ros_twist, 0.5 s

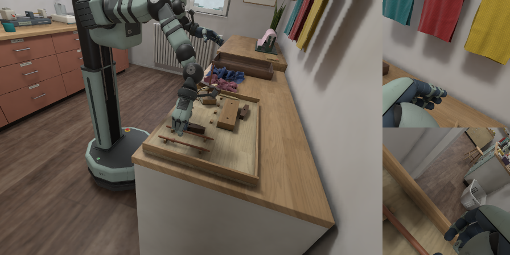R 570 -457 867, 2 0 -100, -2 -100 0, 11, tips 15 23 91, 14 56 91, 5 36 62, -9 34 55. L 537 78 1078, 66 -67 -35, -72 -70 -2, 81, tips 13 10 103, 18 -89 104, 3 -89 105, -11 -90 102. Base. Camera 699 -964 1255, -16 81 -57, 95 28 12

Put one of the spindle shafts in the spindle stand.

right_twist: {linear: {x: 0.001, y: -0.010, z: -0.043}, angular: {x: 0.00, y: 0.02, z: 0.00}}
right_gripper: {position: 0.009}
right_thumb: {thumb_x: 0.000, thumb_y: 0.004, thumb_z: -0.002}
right_index: {index_x: 0.000, index_y: -0.005, index_z: 0.000}
right_middle: {middle_x: 0.000, middle_y: 0.000, middle_z: 0.000}
right_ring: {ring_x: 0.000, ring_y: 0.000, ring_z: 0.000}
left_twist: {linear: {x: 0.000, y: 0.000, z: 0.000}, angular: {x: 0.00, y: 0.00, z: 0.00}}
left_gripper: {position: 0.081}
left_thumb: {thumb_x: 0.000, thumb_y: 0.000, thumb_z: 0.000}
left_index: {index_x: 0.000, index_y: 0.000, index_z: 0.000}
left_middle: {middle_x: 0.000, middle_y: 0.000, middle_z: 0.000}
left_ring: {ring_x: 0.000, ring_y: 0.000, ring_z: 0.000}
cmd_vel: {linear: {x: 0.000, y: 0.000}, angular: {z: 0.000}}
